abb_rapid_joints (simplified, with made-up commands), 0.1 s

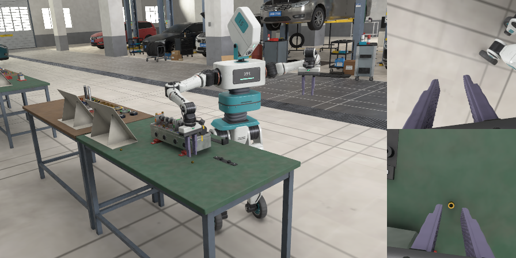R joints 76 70 -85 73 88 -81 -18, 469 -526 57, 0 1 -100, 36 -93 -1, 34. L joints 115 74 -90 120 109 -108 3, 345 335 272, 0 0 -100, -72 -70 0, 44. Torso joints 386. Base. Camera 2135 -1108 763, -90 32 -30, 35 93 -5
T_ROB_R: MoveAbsJ [76.0,69.8,-84.5,73.3,88.0,-81.4,-17.7], v10, fine, tool0;
T_ROB_R: g_MoveTo 33.7;
T_ROB_L: MoveAbsJ [115.5,74.5,-90.2,120.0,108.7,-107.5,2.6], v10, fine, tool0;
T_ROB_L: g_MoveTo 43.8;
Set_torso [386.5];
Set_base [0.0,0.0,0.0];

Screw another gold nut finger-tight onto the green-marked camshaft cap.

T_ROB_R: MoveAbsJ [75.4,69.3,-84.7,73.0,87.5,-80.7,-17.5], v80, fine, tool0;
Set_base [0.0,-0.1,0.0];
